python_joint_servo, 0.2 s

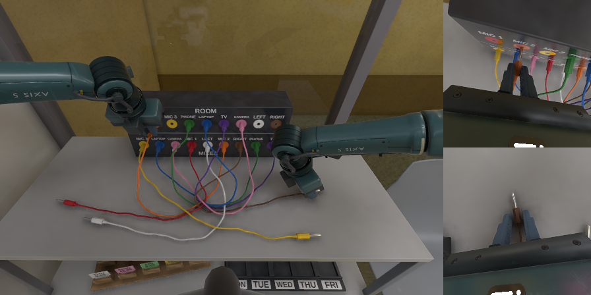R joints 92 32 -115 99 -109 91 -33, 470 -233 819, 11 -48 -87, -98 -22 0, 23. L joints 108 42 -113 100 -105 62 -116, 568 191 941, 47 0 -88, 0 -100 0, 13. Torso joints 346. Base. Head 0 41. Camera 113 0 1282, 75 0 -66, 0 -100 0
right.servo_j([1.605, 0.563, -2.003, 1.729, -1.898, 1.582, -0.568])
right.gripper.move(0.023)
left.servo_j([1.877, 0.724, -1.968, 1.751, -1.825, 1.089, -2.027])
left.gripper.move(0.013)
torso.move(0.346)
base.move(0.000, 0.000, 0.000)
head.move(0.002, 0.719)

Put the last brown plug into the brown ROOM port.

right.servo_j([1.594, 0.560, -2.007, 1.722, -1.907, 1.573, -0.566])
left.servo_j([1.871, 0.717, -1.967, 1.734, -1.822, 1.083, -2.037])
left.gripper.move(0.000)
